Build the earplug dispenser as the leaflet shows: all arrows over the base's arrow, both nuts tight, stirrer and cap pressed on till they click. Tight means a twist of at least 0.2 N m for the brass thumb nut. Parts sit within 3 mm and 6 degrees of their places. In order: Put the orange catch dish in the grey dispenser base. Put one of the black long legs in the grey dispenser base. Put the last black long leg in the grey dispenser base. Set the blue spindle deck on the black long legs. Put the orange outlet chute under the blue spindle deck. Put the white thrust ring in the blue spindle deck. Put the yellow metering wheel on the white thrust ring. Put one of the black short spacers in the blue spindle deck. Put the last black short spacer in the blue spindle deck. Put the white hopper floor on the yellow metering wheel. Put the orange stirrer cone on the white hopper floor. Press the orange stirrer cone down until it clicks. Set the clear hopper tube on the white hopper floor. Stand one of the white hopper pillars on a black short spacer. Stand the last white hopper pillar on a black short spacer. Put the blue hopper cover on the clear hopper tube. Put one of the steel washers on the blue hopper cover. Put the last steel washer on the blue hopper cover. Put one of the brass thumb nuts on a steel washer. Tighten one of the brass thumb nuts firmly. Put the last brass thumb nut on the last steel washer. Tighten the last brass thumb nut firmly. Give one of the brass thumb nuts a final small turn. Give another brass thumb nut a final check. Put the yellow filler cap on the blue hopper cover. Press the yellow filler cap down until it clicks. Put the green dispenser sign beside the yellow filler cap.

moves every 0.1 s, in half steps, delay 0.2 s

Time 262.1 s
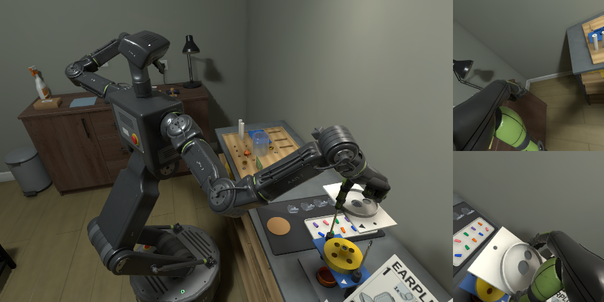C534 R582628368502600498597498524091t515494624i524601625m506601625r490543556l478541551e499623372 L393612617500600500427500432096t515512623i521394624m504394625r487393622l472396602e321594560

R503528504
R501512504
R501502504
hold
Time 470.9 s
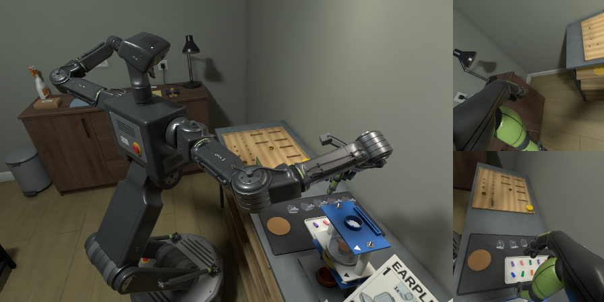C534 R576640407476597498533510594045t515517624i524575625m506578625r490540565l479539559e514607363 L386612597500600500433500426096t515512623i521394624m504394625r487393622l472396602e318593533

R488534604502508496500m500499500
R488534602500506496500t500505499i500497499m500497499r500500499l500500499
R489534601499506494500t500502500i500499500m500499500r500500501l500500501
R489534601499506494500t500506500i500497500m500497500r500500499l500500499
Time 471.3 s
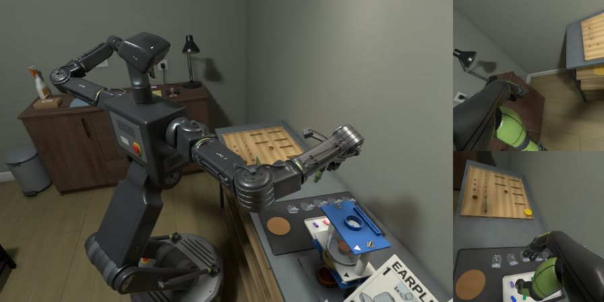C534 R574649431479598499538509592038t515520624i524572625m506573625r490540565l479539559e516607364 L386612597500600500433500426096t515512623i521394624m504394625r487393622l472396602e318593533

R488534602500506496500t500501500i500500501m500499500r500500501l500500501
R488534604502506496500t500499500i500501500m500501500
R490534601501508494500m500501500
R489534599499508494500
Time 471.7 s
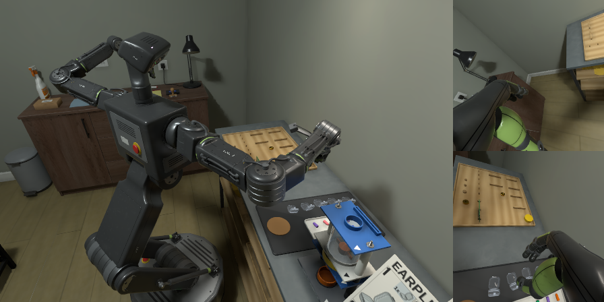C534 R571655451482598500542508590035t515522624i524572626m506572625r490540566l479539560e524608370 L386612597500600500433500426096t515512623i521394624m504394625r487393622l472396602e318593533

R488534602499506494500
R488534602499506494500
R488534602500506496500
R489534599500506496500
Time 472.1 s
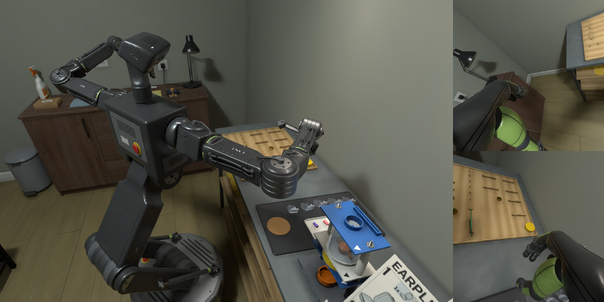C534 R569663472486599499547507588038t515520624i524573625m506573625r490540566l479539560e535612382 L386612597500600500433500426096t515512623i521394624m504394625r487393622l472396602e318593533

R489534599499506494500e541522576
R487534600499508494500e538518583
R487532600501508494500
R487534600501506494500
